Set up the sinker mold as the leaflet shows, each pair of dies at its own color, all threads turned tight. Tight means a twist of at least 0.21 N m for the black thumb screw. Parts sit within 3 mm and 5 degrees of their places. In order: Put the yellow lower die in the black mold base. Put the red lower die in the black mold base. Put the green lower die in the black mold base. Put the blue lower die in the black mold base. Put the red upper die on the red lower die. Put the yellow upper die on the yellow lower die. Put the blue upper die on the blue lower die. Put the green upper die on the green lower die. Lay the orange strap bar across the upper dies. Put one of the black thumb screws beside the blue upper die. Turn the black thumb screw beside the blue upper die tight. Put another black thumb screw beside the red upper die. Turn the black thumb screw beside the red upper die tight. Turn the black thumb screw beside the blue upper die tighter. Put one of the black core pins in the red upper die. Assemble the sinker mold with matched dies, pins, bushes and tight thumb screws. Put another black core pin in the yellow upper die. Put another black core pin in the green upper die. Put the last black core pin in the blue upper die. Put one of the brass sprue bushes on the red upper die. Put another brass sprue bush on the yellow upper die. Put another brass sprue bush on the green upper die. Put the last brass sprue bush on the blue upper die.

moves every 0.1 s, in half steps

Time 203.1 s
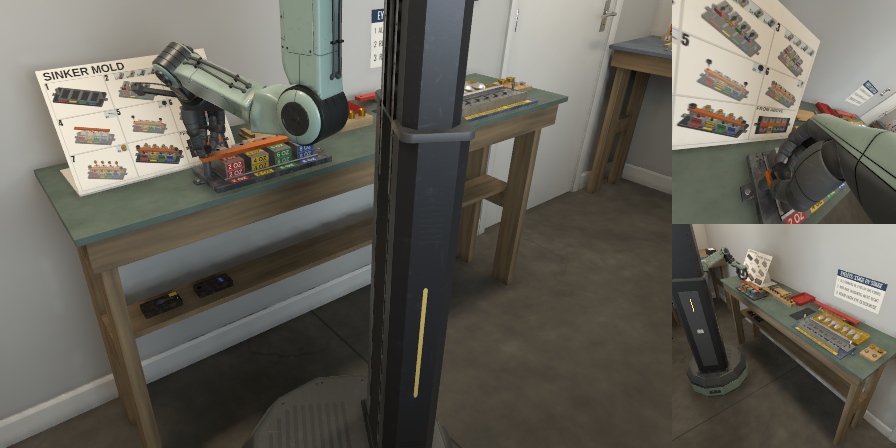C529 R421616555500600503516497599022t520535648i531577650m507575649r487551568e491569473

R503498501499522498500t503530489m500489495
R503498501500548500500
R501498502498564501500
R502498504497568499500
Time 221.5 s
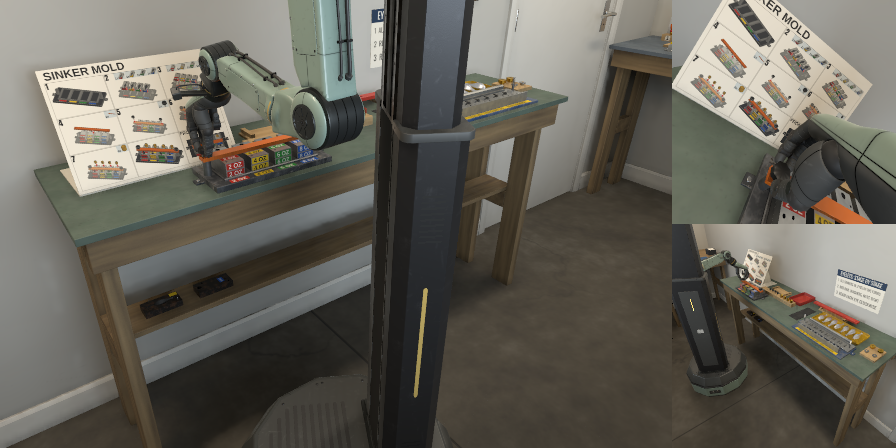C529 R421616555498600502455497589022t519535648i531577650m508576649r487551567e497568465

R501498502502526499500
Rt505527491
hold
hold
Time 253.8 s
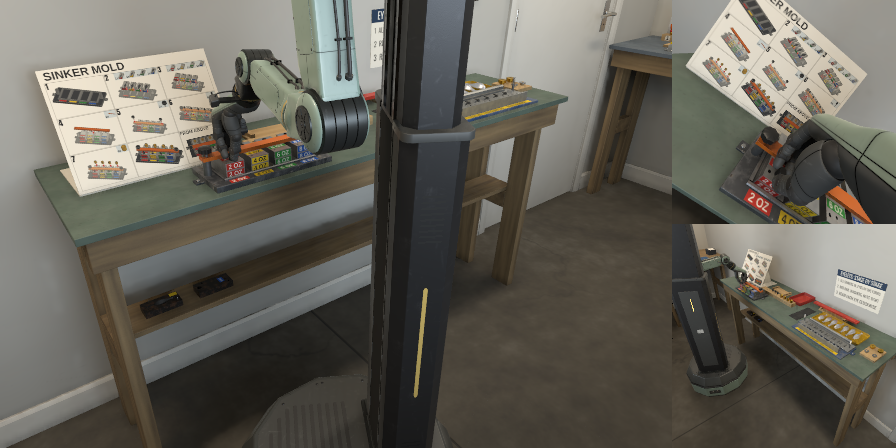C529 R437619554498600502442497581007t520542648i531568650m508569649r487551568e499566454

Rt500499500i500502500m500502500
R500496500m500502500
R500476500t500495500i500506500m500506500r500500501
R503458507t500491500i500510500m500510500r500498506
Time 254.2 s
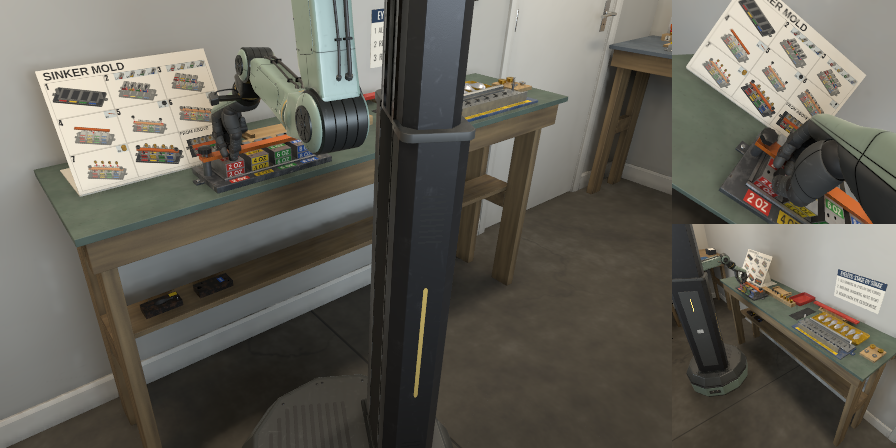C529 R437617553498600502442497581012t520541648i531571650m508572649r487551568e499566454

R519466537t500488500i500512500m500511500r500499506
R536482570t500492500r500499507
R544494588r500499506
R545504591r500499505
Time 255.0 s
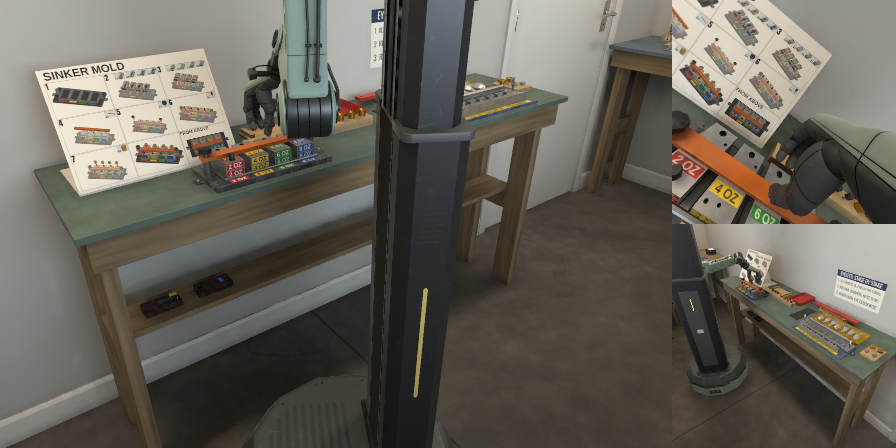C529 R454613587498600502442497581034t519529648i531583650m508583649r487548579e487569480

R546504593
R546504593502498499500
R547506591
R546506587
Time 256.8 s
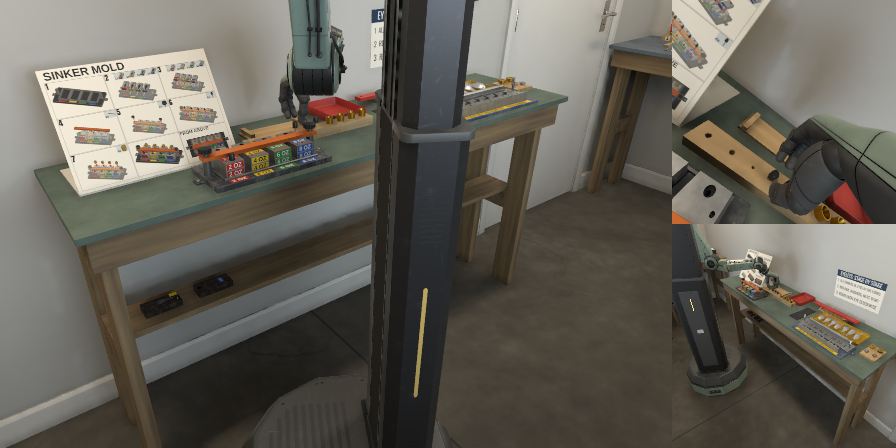C529 R472618624498600503441497581032t519530648i531582650m508582649r487548580e490560515

R498530501t500509500i500489500m500489500
R500518500t500509500i500495500m500496500
R502504499500500500500t500504501i500495500m500496500
Rm500498500
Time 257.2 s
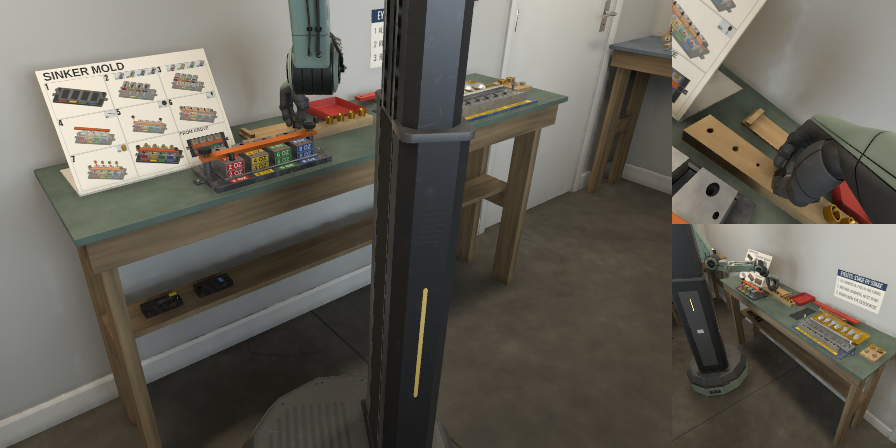C529 R471623624498600503441497581012t520541648i531571650m508572649r487548580e490560515

Ri500499500m500500501
Rt500504499i500498500m500498500r500500499
Rt500502500i500499500m500499500r500499500
Rt500503499m500498499r500500499
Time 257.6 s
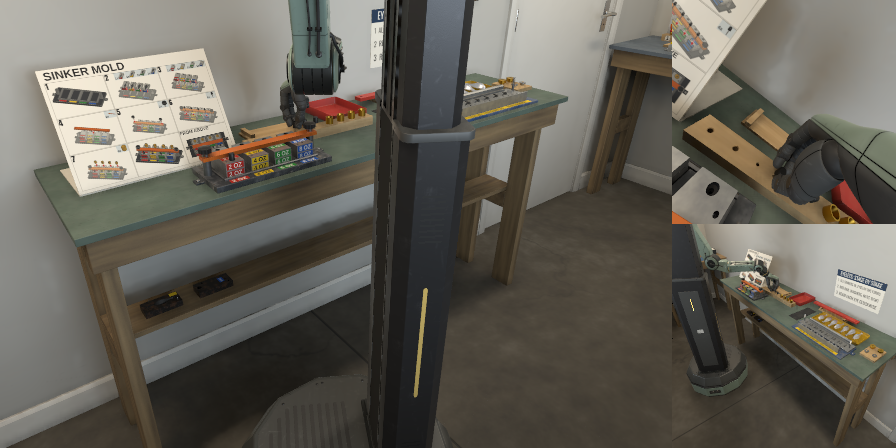C529 R472623624498600502441497581008t520542649i531569650m508570650r487548579e490560515

Rt500506499i499497499m500497499r500500498
Rt501508498i499496499r500500496
Rt501506498i499497499
R500492500t500505499r500500496
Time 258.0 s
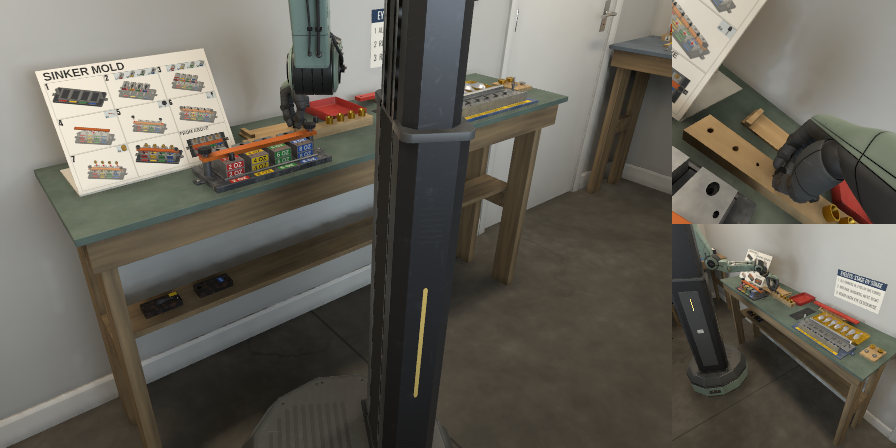C529 R472623624498600502441497581006t520544648i531569650m508570650r487548576e490560515

R499480498t500503499r500500497
R499466498t500502499i500498499m500498499r500501498
R498454495
R493442479t500502500i500499500m500499500r500501501
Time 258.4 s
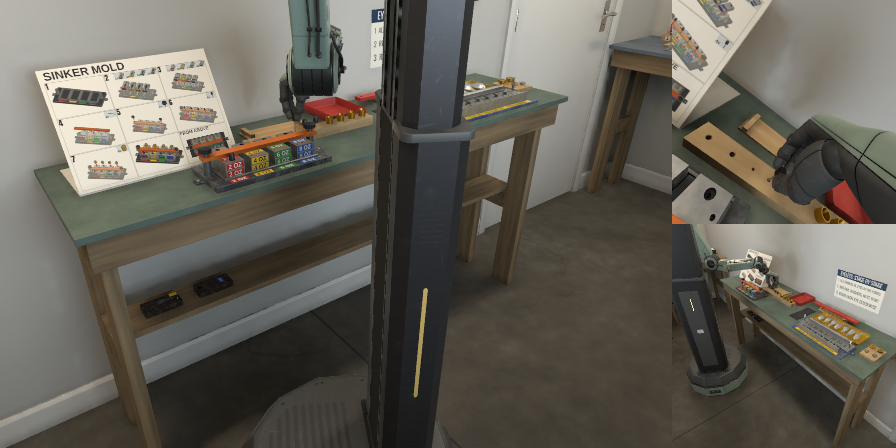C529 R471618624498600503441497581007t519543648i531568650m508569650r487549573e490561514

R487440456t500504500
R480458432t501506498i500497499m499497499
R477478414t501505499i500497499m499497499r500501499
R473488405t500503499i500498499m500498499
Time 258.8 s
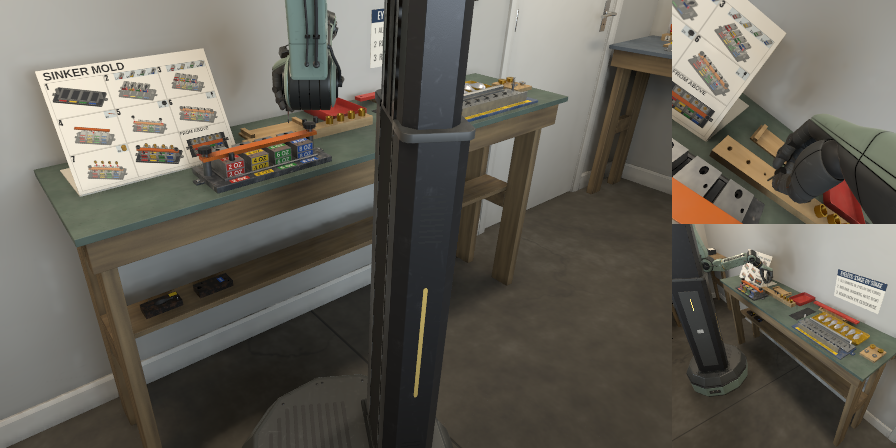C529 R467606610498600503441497581006t520544648i531568650m508569650r487550574e489565502

R473492405t500502500i499499500r500500499
R473494407t500502500r500499501
R473492405498502501500t500501500m500499500r500499502
R473492405i500499500r500499503
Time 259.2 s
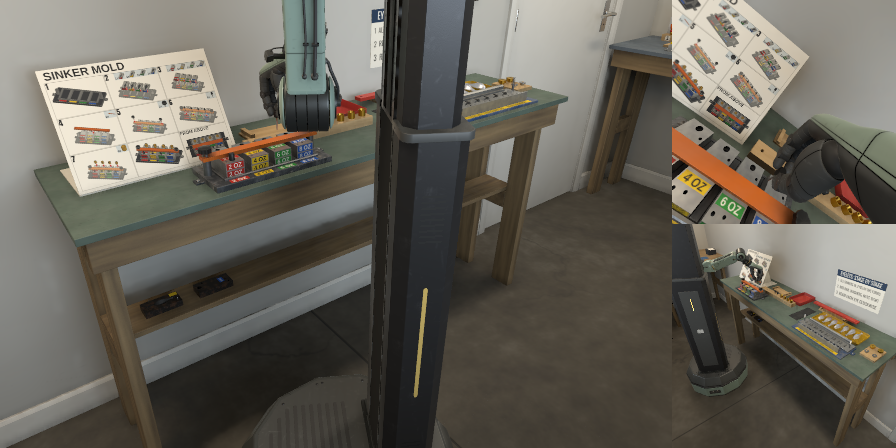C529 R462605591498600503441496581007t519543649i531568650m508569650r487549574e488568482

R473492405
R473494407r500500502
R476496412
R481512434r500500501
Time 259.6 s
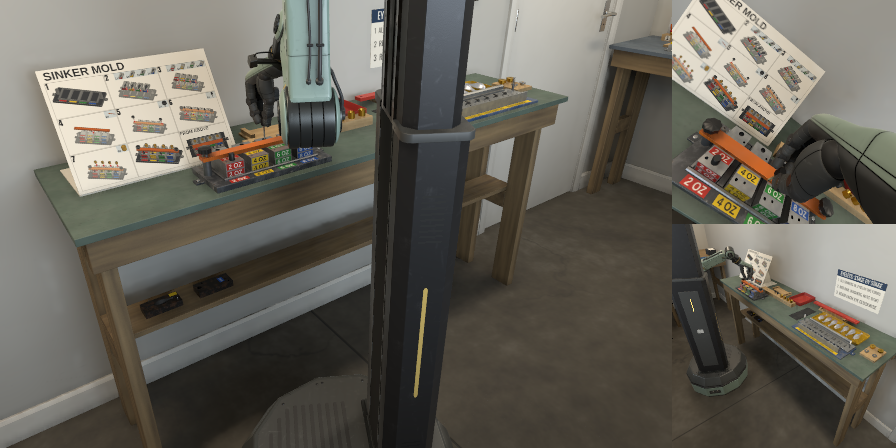C529 R455603568498600503442497581007t519543649i531568650m508569650r487549577e490568462

R489528461r500500501
R494528483m500500499
R498520496r500500501
R500514500t500501499
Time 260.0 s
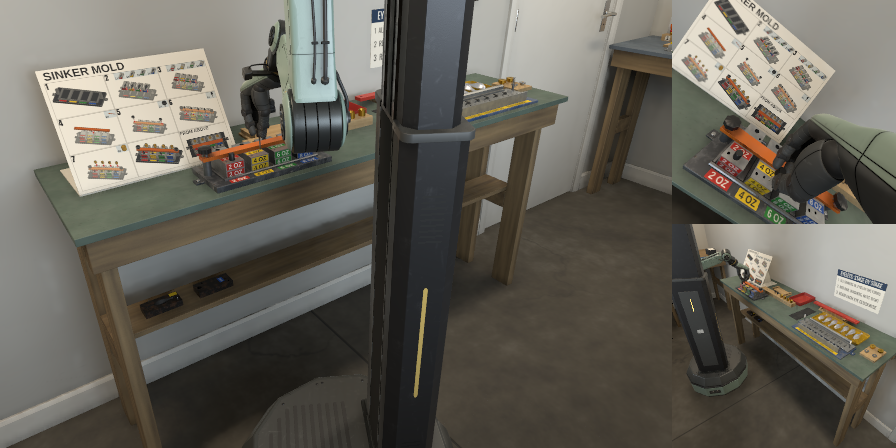C529 R454608562498600503442497581007t519543649i531568650m508570650r487549578e491567456

R500508500
hold
Rm500499500
hold
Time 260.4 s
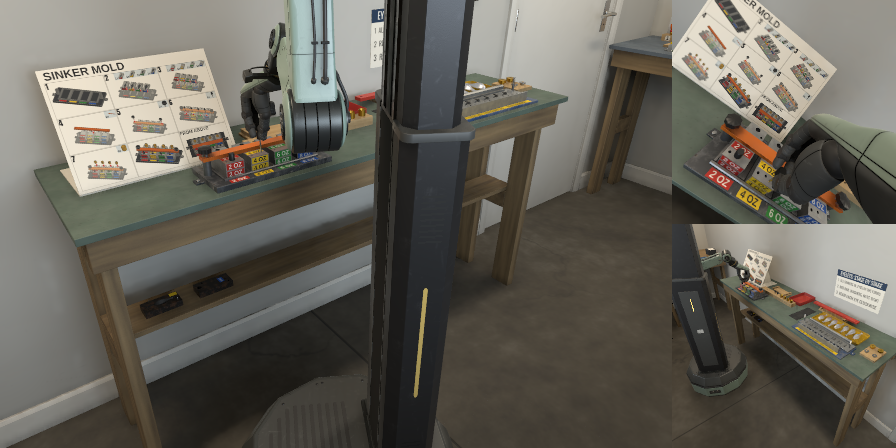C529 R454609562498600502442497581008t519542649i531568650m508570650r487549578e491567456

Rt501502500
Rr500500499
hold
hold
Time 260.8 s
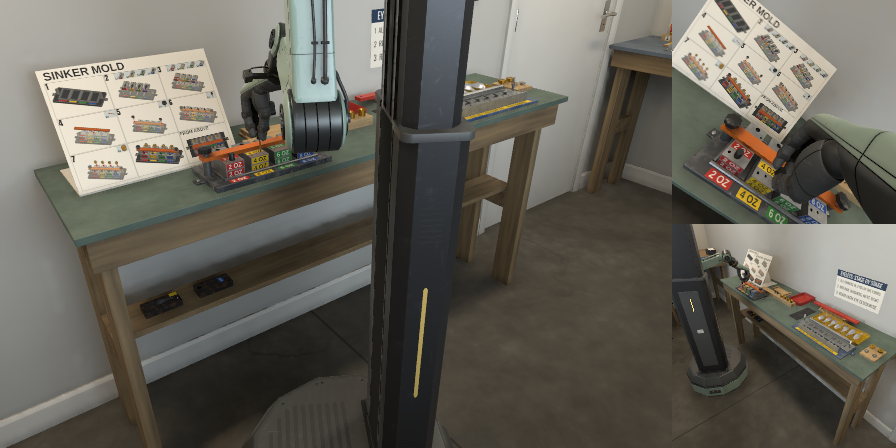C529 R454609562498600502442497581007t520543649i531568650m508570650r487549577e491567456

R490502502
R481504506t500501500r500500501
R485506505
R492508501
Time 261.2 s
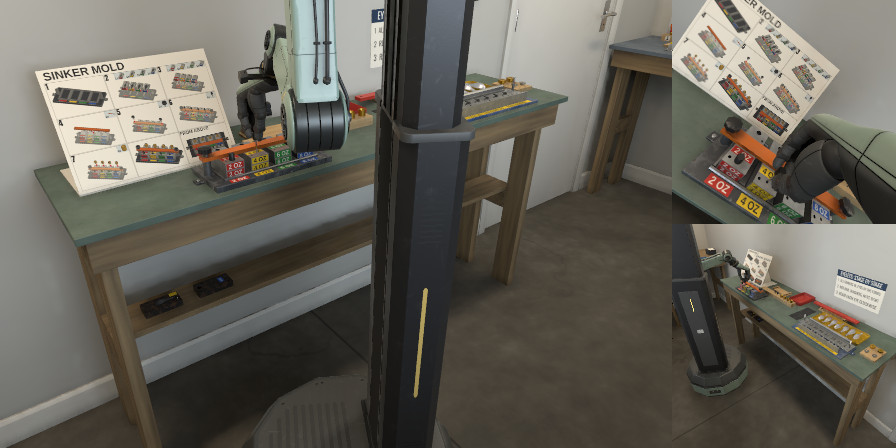C529 R451610563498600502442497581008t520542649i531568650m508570650r487549578e492567457

R498510501
R500508500
hold
R500502500
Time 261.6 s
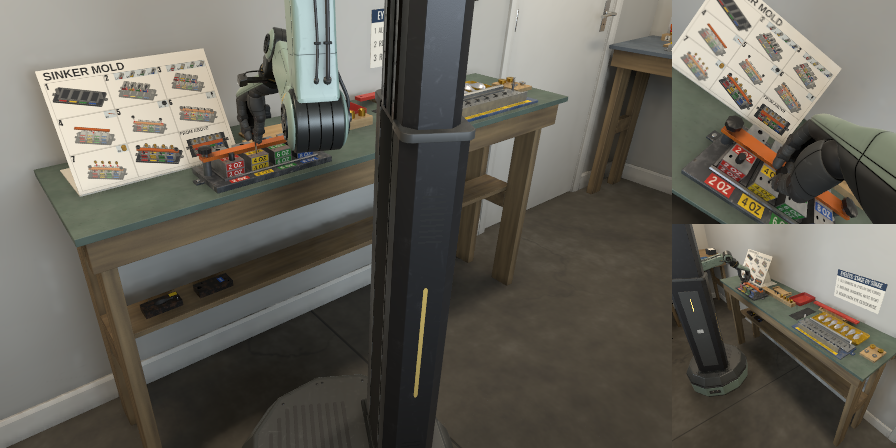C529 R451611563498600502442497581008t520542649i531568650m508570650r487549578e492567457

hold
hold
R502514499
R502528499
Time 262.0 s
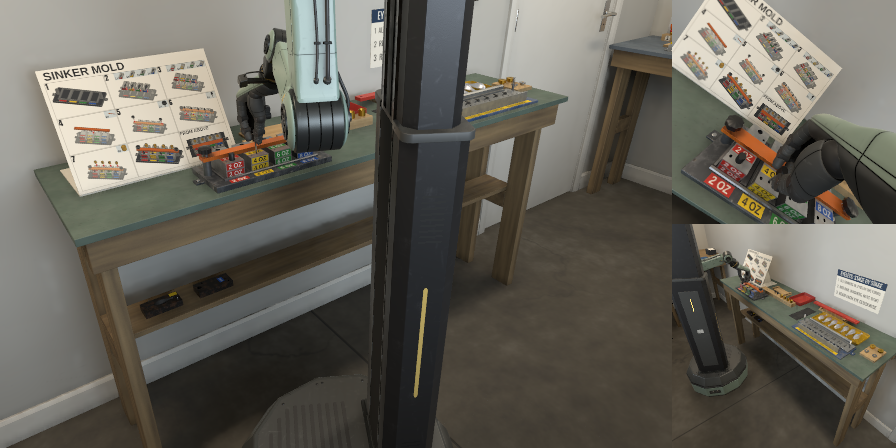C529 R451612563498600502442497581008t520542649i531568650m508570650r487549578e492567457

R500532500
R500528500i500501500
R500520500r500500502
R500512500
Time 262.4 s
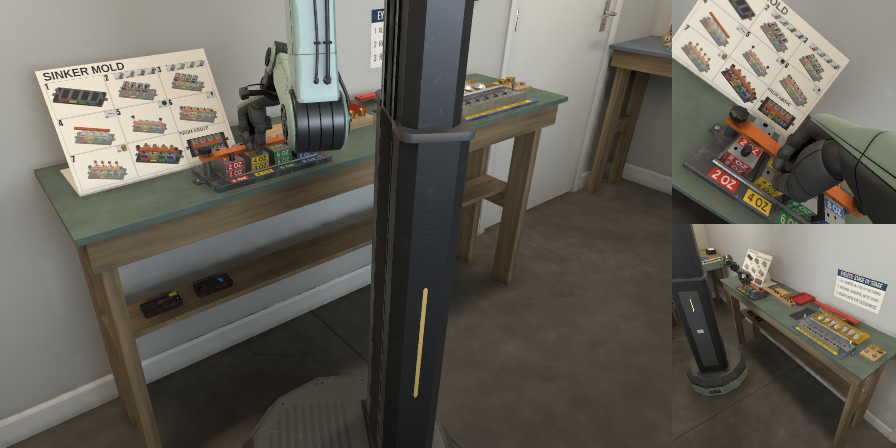C529 R451619563498600502442497581006t520543649i531569650m508569650r487549578e492567457

R500506500
hold
hold
hold
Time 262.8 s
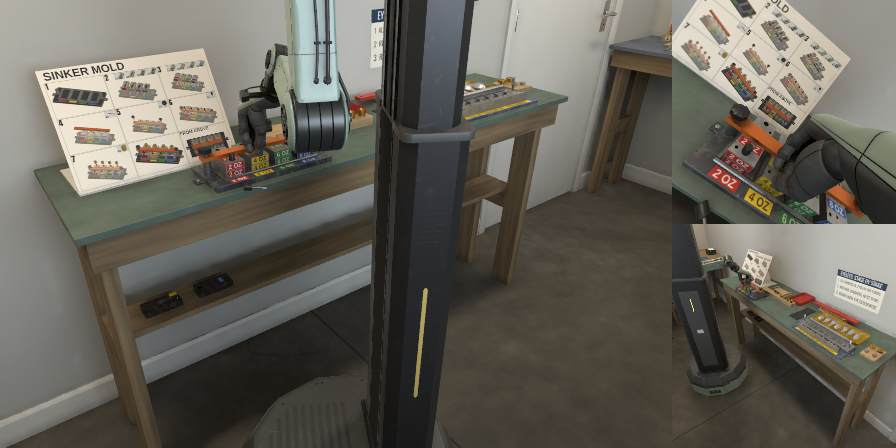C529 R451619563498600502442497581007t520543649i531569650m508569650r487549580e492567456

hold
hold
hold
hold
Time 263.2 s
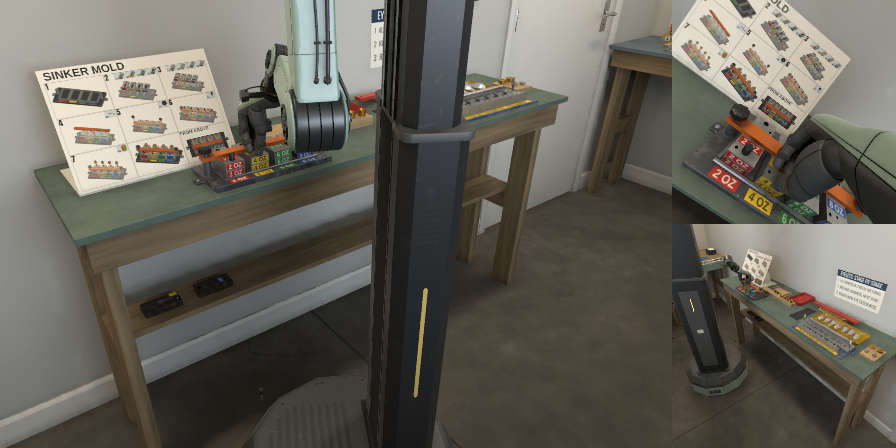C529 R451619563498600502442497581007t520543649i531569650m508569650r487549580e492567456

hold
hold
hold
hold
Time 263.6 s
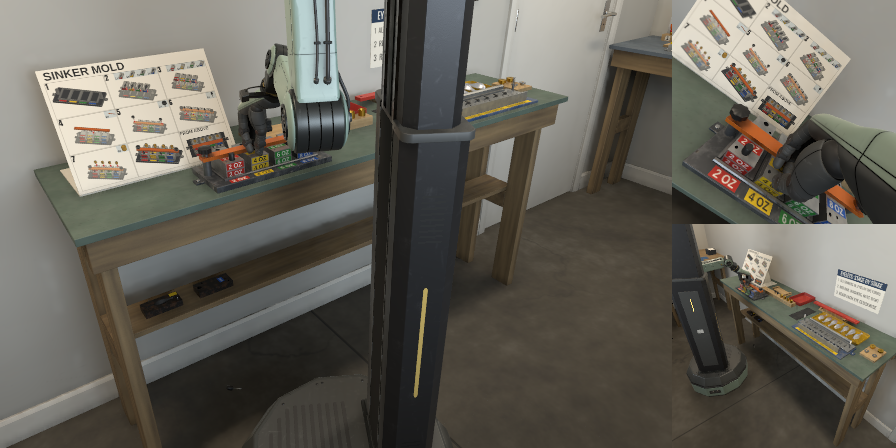C529 R451619563498600502442497581007t520543649i531569650m508569650r487549580e492567456

hold
hold
hold
hold
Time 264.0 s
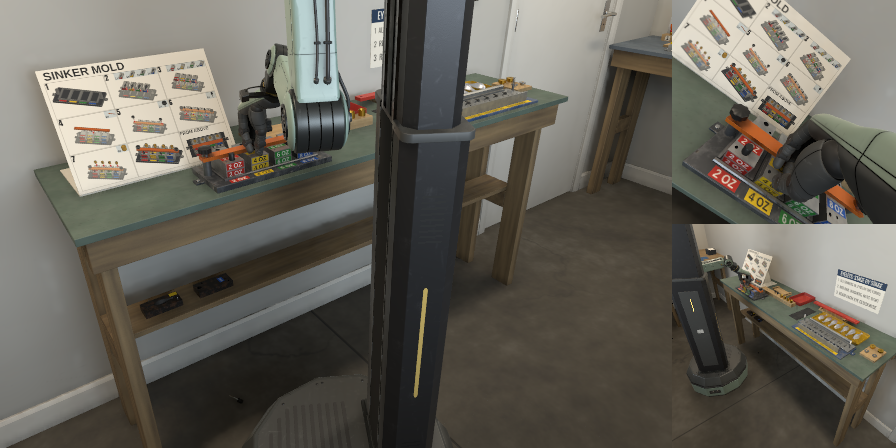C529 R451619563498600502442497581007t520543649i531569650m508569650r487549580e492567456

hold
hold
hold
hold
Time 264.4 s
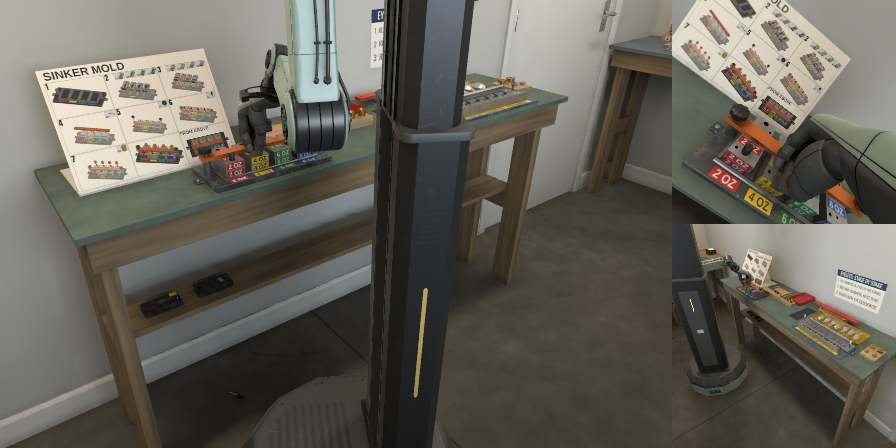C529 R451619563498600502442497581007t520543649i531569650m508569650r487549580e492567456

hold
hold
hold
hold
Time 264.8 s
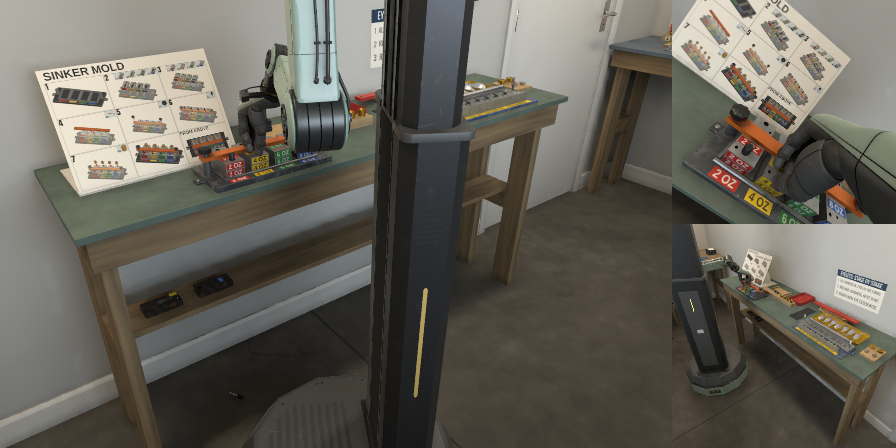C529 R451619563498600502442497581007t520543649i531569650m508569650r487549580e492567456

hold
Rt500497500i500503500m500503500
R500498500t500493500i500507500m500507500
Rt500490500i500510500m500510500
Rt500489500i500511500m500512500
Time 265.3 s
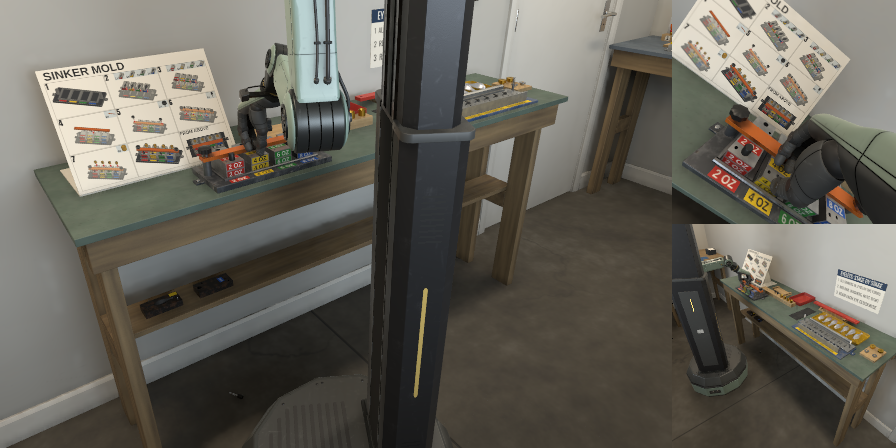C529 R451619563498600502442497581020t520536649i531576650m508575649r487549580e492567456

Rt500492500i500508500m500512501
R499496503t500495500i500508500m500512501
R499478503i500508501m500511502
R501460508i500507501m500510502
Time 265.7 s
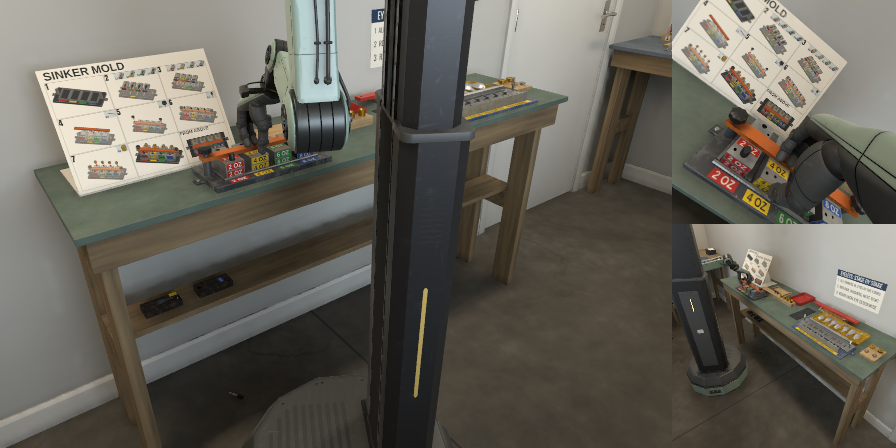C529 R451616563498600503442497581037t520530649i531584650m508587650r487549580e492567456

R513458534i500501500m500501501
R527466560i500498500m500496500
R535484578m500495500
R538498588m500496500
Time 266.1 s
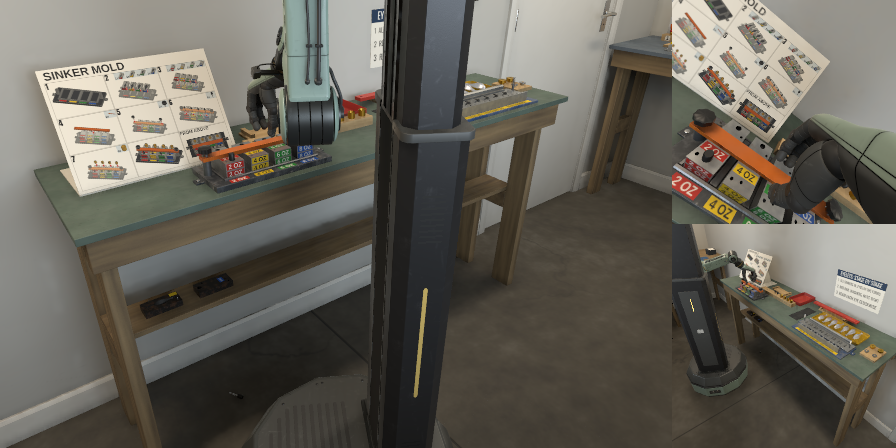C529 R456610575498600503442497581036t520529649i530584650m508585650r487549580e489568468

R539504592m500498500
R541504591
R540504589
R540502589
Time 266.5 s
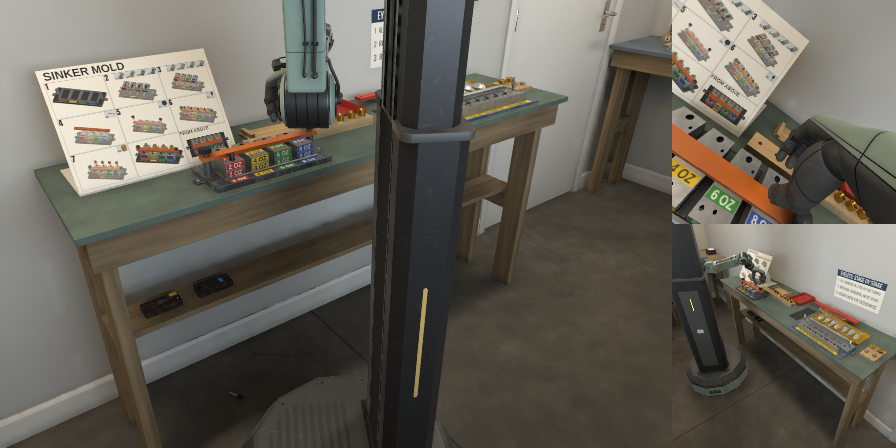C529 R465611595498600502442497581035t520529649i530583650m508583650r487549580e488568488

R541504591
R539504592502498499500
R540504589
R539504586
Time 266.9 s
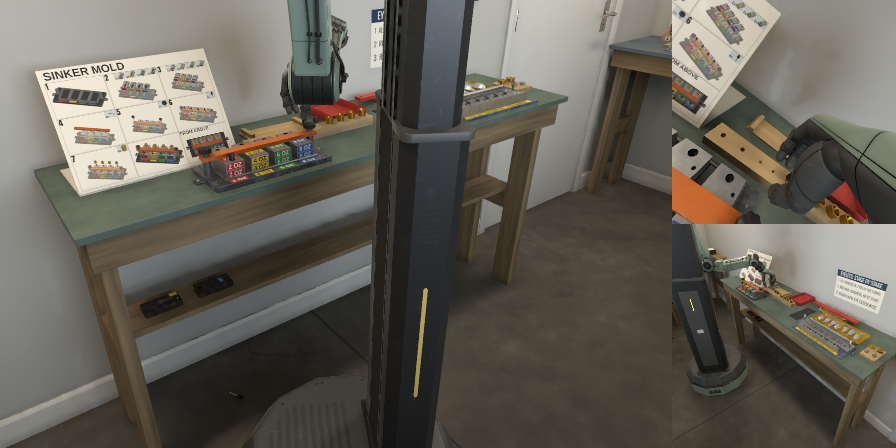C529 R475612618498600502441497580035t520529649i530583650m508583650r487549580e491563508

R533504573
R525506555
R514512531
R505514511
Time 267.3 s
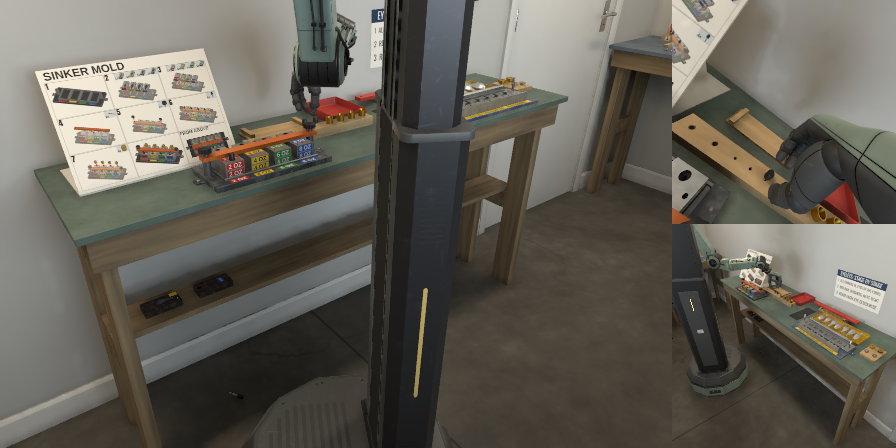C529 R480615629498600502441497580035t520529649i530583650m508583650r487549580e493558520

R500510500
R499506498
hold
hold
hold
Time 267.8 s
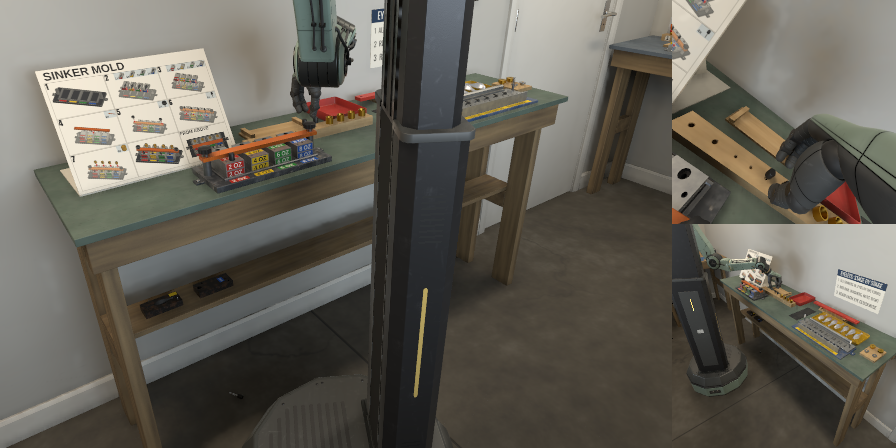C529 R480616629498600503441497581035t520529649i530583650m508583650r487549580e493558520

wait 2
R500500500
R498504501t500502500i500497500m500498500
R492514501t500506500i500494500m500494500
R486528502t500509500i500491500m500491500
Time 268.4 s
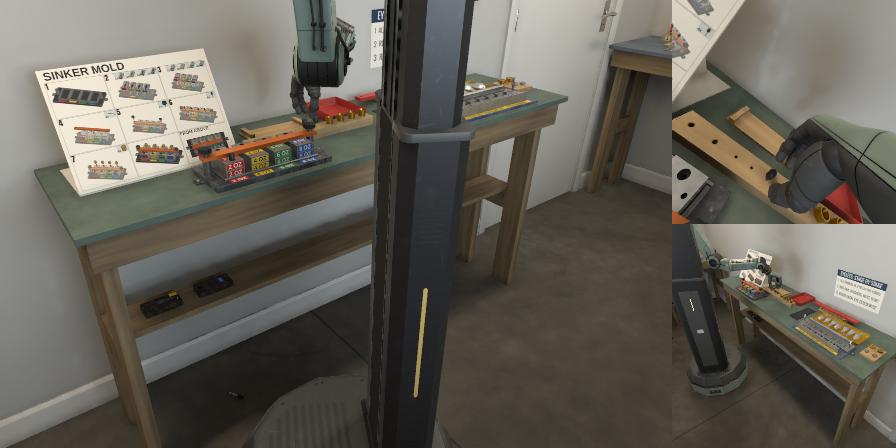C529 R479617629498600503441497581031t520531649i530581650m508581650r487549580e493558521

R490534502t500511500i500490500m500489500
R496530502t500505500i500494500m500494500
R500516500500500500500t500505500i500495500m500495500
R501504497t500502499i500497499m500498499
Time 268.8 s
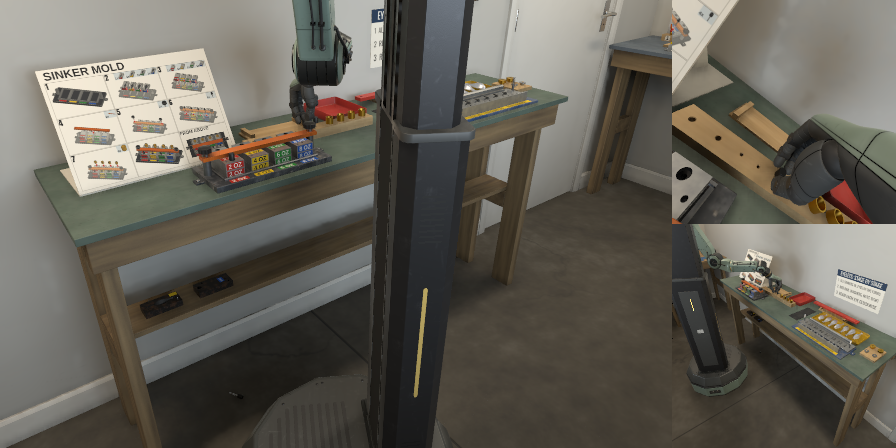C529 R478623629498600502441497581012t520540649i531571650m508571650r487549580e493557522

Rt500506498i500496498m500496498r500500498
Rt500502500i500499500m500499500r500499500
R500500500t500503500i500498500m500498500r500500499
Rt500506498i499497499m500497499r500500498
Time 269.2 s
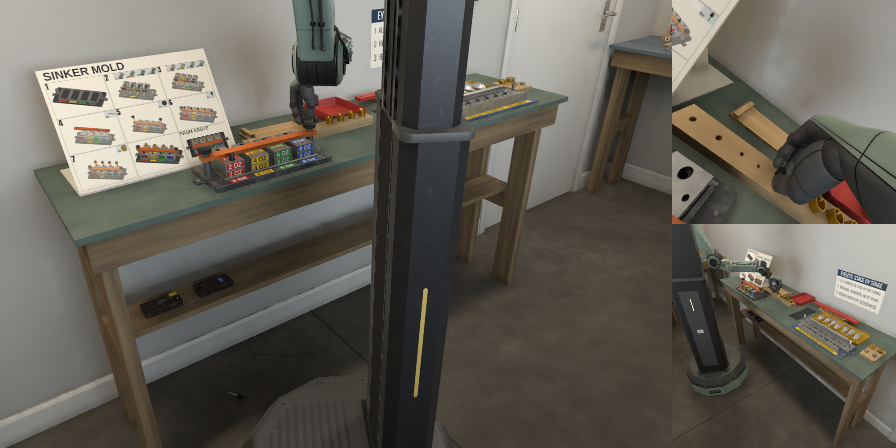C529 R478623629498600502441497581008t520542649i531569650m508570650r487548579e493557521

Rt501509497i499495498m500495498r500500496
R500498500t500506498i499497499m500497498
R500490500m500496499r500500497
R500480500t501507498i500496499r500500497
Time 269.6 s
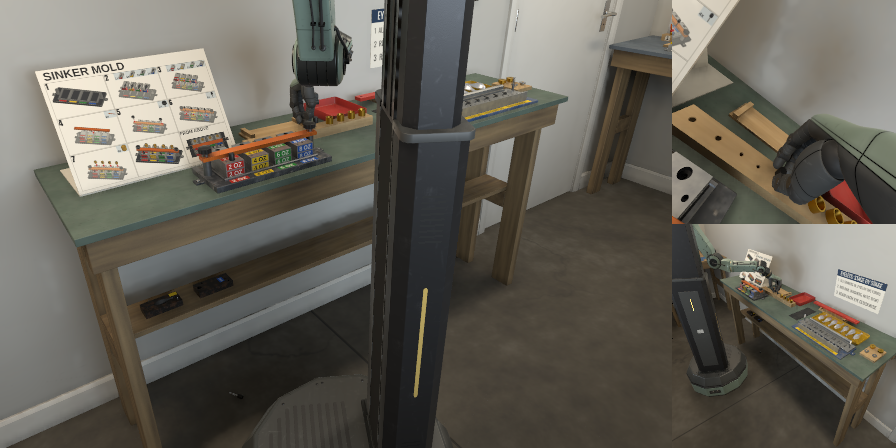C529 R478623629498600502441497581006t520543648i530568649m508569649r487548576e493557521

R500466500r500500497
R498450495t501506498r500501497
R491434475t500505499i499498500r500501497
R484430455t500504499m500498499r500501497
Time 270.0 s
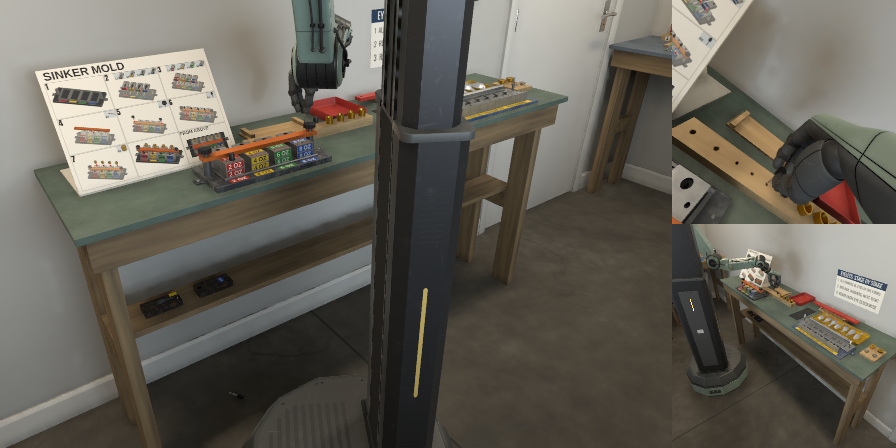C529 R477612627498600503441497581006t520543648i531568650m508568650r487549571e492559518

R474450428r500501498
R465474408t500503499i500499499r500501500
R463488398t500502499m500499499r500500503
R462494396t500501500r500499504
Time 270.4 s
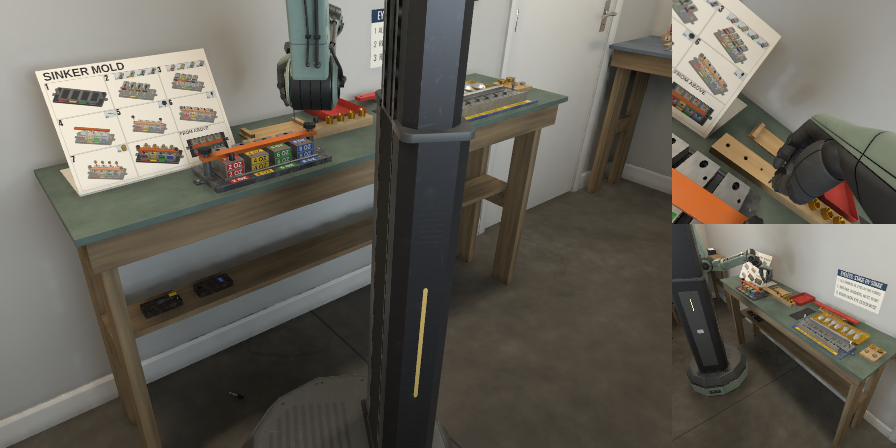C529 R471604608499600503441497581007t520543648i531568650m508569650r487550571e489565501

R462498396i500499500r500499504
R463496398t501505499i499498500m499497499r500500502
R463496398498502501500t501507498r500501499
R462496396t501505498r500501497
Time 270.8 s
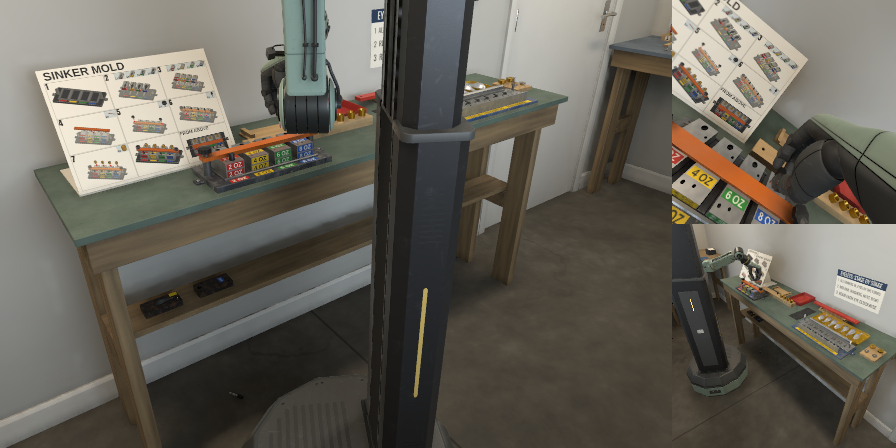C529 R462603586498600503442497581006t520543648i530568650m508568650r487550574e488569479

R462496396t500503499i500498499m500498499
R463500403r500499500
R474516426
R485530456t500504499
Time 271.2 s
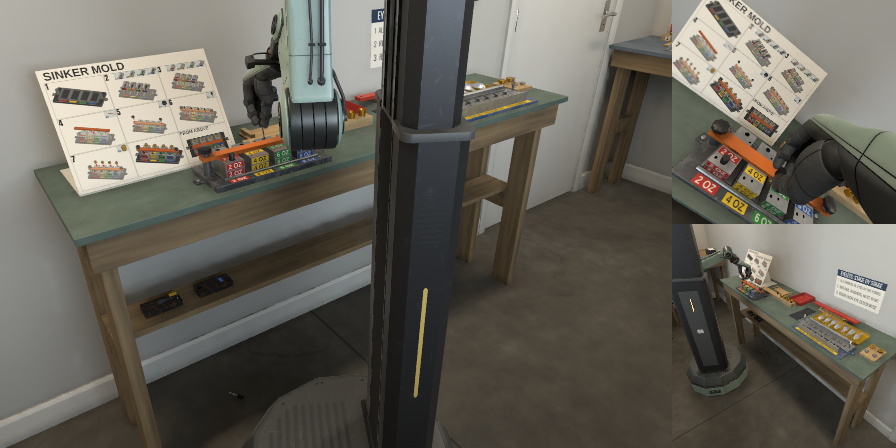C529 R455603565499600503442497581006t520542648i531568650m508568649r487549572e491567459

R492530482t501505499r500501500
R498524496i499498499r500501499
R500516500r500501498
Rt500505499
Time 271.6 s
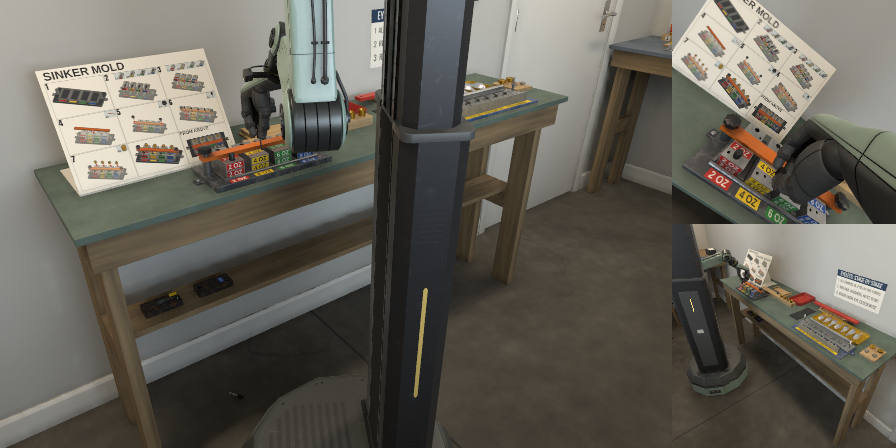C529 R454609563498600502442497581006t520543648i530568649m508568649r487550571e491567456

R500502500
hold
R500500500t500504499r500500501
Rt500503499i500498500
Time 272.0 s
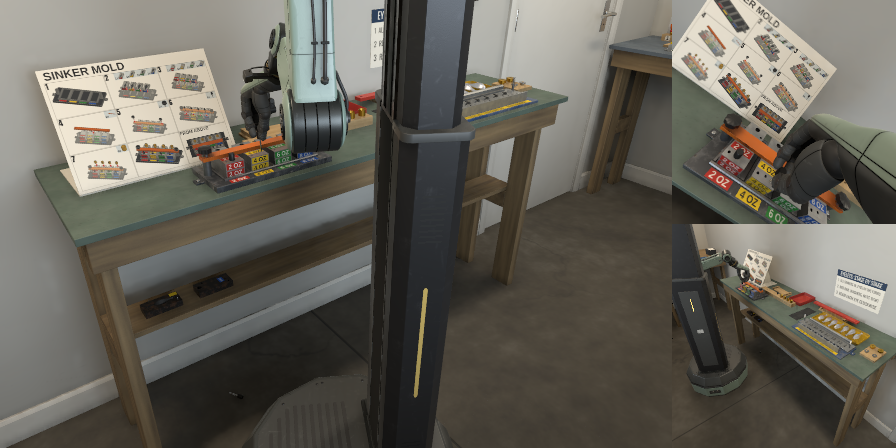C529 R454609563498600502442497581006t520543649i530568649m508568649r487550571e491567456

Rr500499502
Rm500499500
Rt500502500r500499502
Ri500499500r500500502
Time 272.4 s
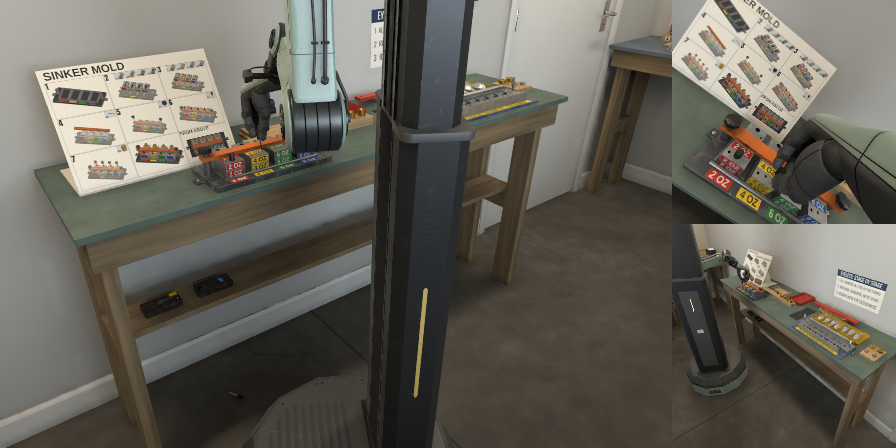C529 R454609563498600502442497581007t520543649i531568650m508569650r487549573e491567456

Rt500501500r500500503
R494500501
R487500499r500499502
R484502498r500499502
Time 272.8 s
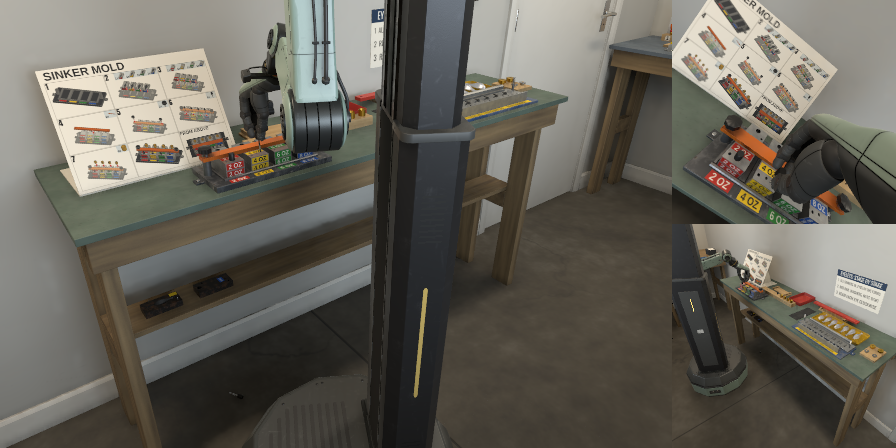C529 R452609563498600502442497581007t520542649i531568650m508569650r487549576e492567456

R484502498
hold
Rr500500501
hold
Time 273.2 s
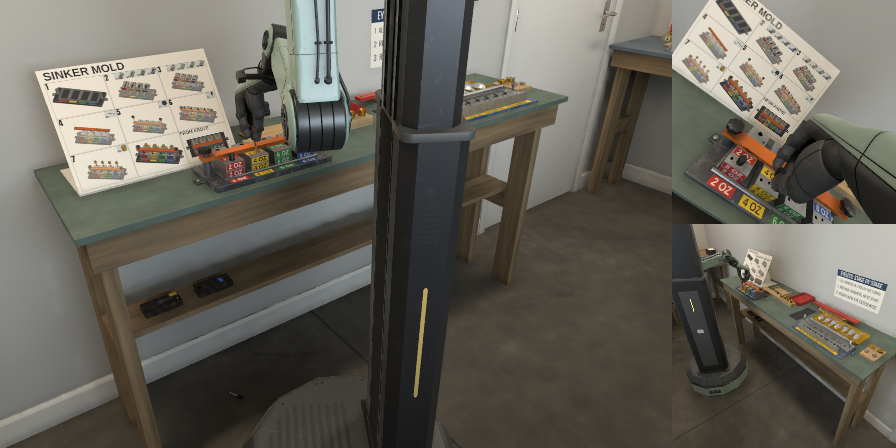C529 R450609562498600502442497581007t520542649i531568650m508569650r487548577e492567457

Rm500500499
Rt500501500
R500504500
R500508500m500499500
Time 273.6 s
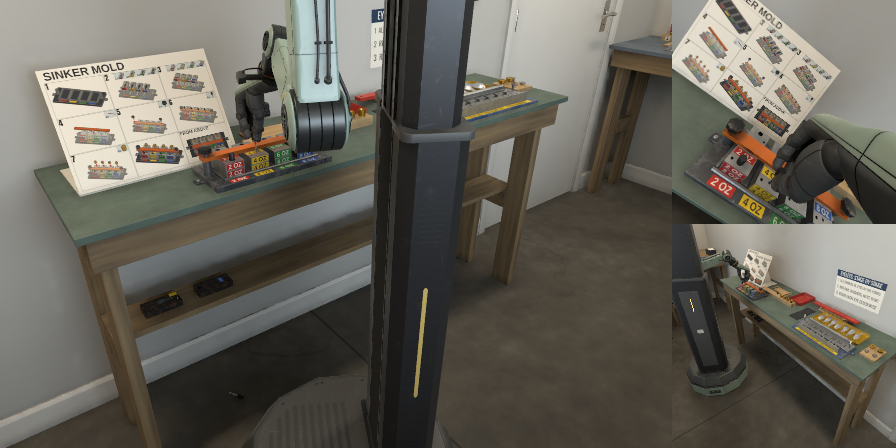C529 R450610562498600502442497581008t520542649i531568650m508569649r487548578e492567457

R500508500t500501499
R500506500
R500504500
hold
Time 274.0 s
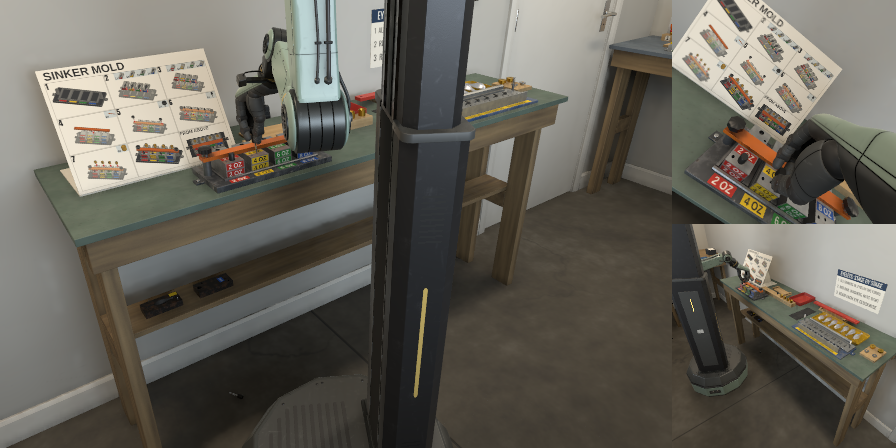C529 R450611562498600502442497581008t520541649i531568650m508569650r487548578e492567456

Rt500502500
Rt500503499
R500502500r500500499
R501512502
R501524502t500502500
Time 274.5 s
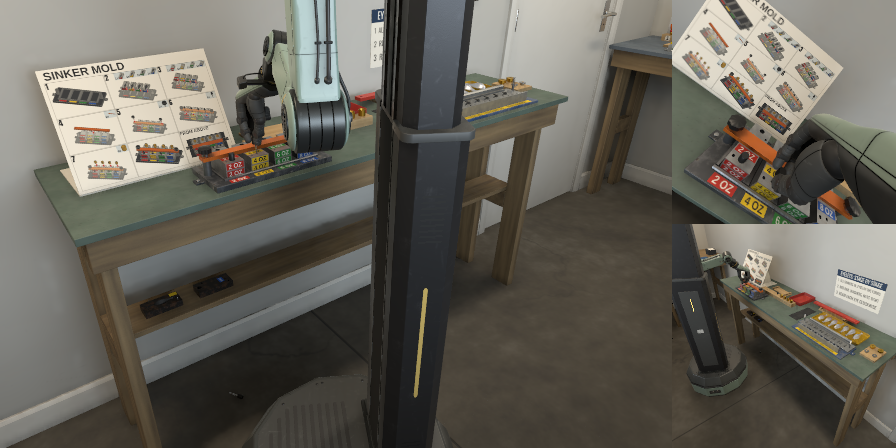C529 R450612563498600502442497581007t520542648i531568650m508569650r487548577e492567456

R501530502t500503500
R501528502i499498499r500501499
R500522500i500499499r500501498
R500514500
